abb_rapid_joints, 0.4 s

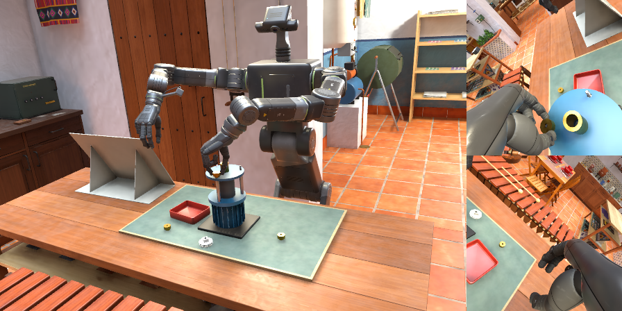R joints 110 61 -106 99 80 -57 34, 534 -308 1115, 0 0 -100, 99 15 0, 41, tips 15 19 124, 24 75 126, 6 74 125, -10 40 66, -22 39 59. L joints 85 12 -75 50 96 -66 -33, 614 1 1070, 0 0 -100, -39 92 0, 9, tips 15 -28 124, 16 -62 125, 7 -43 69, -9 -40 61, -21 -40 55. Torso joints 377. Base. Camera 1572 613 1519, -82 -47 -33, -47 88 -7
T_ROB_R: MoveAbsJ [109.6,61.5,-106.2,99.4,79.6,-57.2,33.9], vmax, fine, tool0;
T_ROB_R: g_MoveTo 41.0;
T_ROB_R: Set_thumb [15.4,18.6,124.5];
T_ROB_R: Set_index [23.6,74.6,125.9];
T_ROB_R: Set_middle [5.9,74.5,125.4];
T_ROB_R: Set_ring [-10.0,40.3,65.9];
T_ROB_R: Set_little [-21.7,39.2,59.5];
T_ROB_L: MoveAbsJ [84.5,11.7,-74.6,50.5,95.9,-65.7,-32.8], vmax, fine, tool0;
T_ROB_L: g_MoveTo 9.2;
T_ROB_L: Set_thumb [15.4,-28.5,124.2];
T_ROB_L: Set_index [16.2,-62.0,125.2];
T_ROB_L: Set_middle [6.8,-43.4,68.9];
T_ROB_L: Set_ring [-9.4,-39.9,61.3];
T_ROB_L: Set_little [-21.1,-39.6,55.2];
Set_torso [376.7];
Set_base [0.0,0.0,0.0];

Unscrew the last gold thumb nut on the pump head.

T_ROB_R: MoveAbsJ [109.4,61.5,-106.3,99.4,79.4,-57.0,34.0], vmax, fine, tool0;
T_ROB_R: g_MoveTo 41.1;
T_ROB_R: Set_thumb [15.4,18.8,124.5];
T_ROB_R: Set_index [23.6,73.9,125.9];
T_ROB_R: Set_middle [6.0,74.2,125.4];
T_ROB_R: Set_ring [-10.0,40.2,66.0];
T_ROB_R: Set_little [-21.4,39.4,59.3];
T_ROB_L: MoveAbsJ [87.9,16.1,-84.9,69.8,68.8,-60.9,30.4], vmax, fine, tool0;
T_ROB_L: g_MoveTo 0.0;
T_ROB_L: Set_thumb [15.2,-40.0,121.3];
T_ROB_L: Set_index [17.2,-52.4,122.3];
T_ROB_L: Set_middle [6.8,-43.5,64.1];
T_ROB_L: Set_ring [-10.4,-40.8,56.7];
T_ROB_L: Set_little [-21.2,-40.8,52.0];
Set_torso [378.6];
Set_base [0.0,0.2,0.0];
